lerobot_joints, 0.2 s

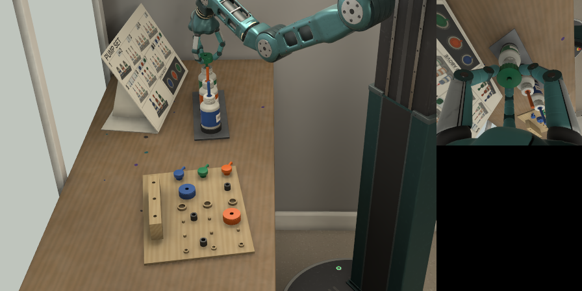R joints 77 51 64 -9 -76 -167, 201 -596 169, 0 0 -100, 1 100 0, 40, tips 0 -28 151, 25 14 152, -24 14 152. Torso joints 733. Base. Camera 1084 1072 1094, -40 -73 -56, -86 51 -5
{"j1.pos": 76.9, "j2.pos": 50.9, "j3.pos": 64.5, "j4.pos": -9.1, "j5.pos": -76.1, "j6.pos": -167.1, "grip.pos": 27, "thumb_x.pos": 0.0, "thumb_y.pos": -28.3, "thumb_z.pos": 151.5, "index_x.pos": 24.6, "index_y.pos": 14.2, "index_z.pos": 151.9, "middle_x.pos": -24.1, "middle_y.pos": 13.9, "middle_z.pos": 151.9, "t1.pos": 733.2, "forward.pos": 0.0, "left.pos": 0.0, "turn_left.pos": 0.0}

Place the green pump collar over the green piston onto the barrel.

{"j1.pos": 77.0, "j2.pos": 50.0, "j3.pos": 63.6, "j4.pos": -9.1, "j5.pos": -74.4, "j6.pos": -166.8, "grip.pos": 17, "thumb_x.pos": 0.0, "thumb_y.pos": -17.7, "thumb_z.pos": 147.4, "index_x.pos": 10.5, "index_y.pos": 4.2, "index_z.pos": 145.8, "middle_x.pos": -10.0, "middle_y.pos": 3.9, "middle_z.pos": 145.8, "t1.pos": 733.2, "forward.pos": 0.1, "left.pos": 0.0, "turn_left.pos": 0.0}
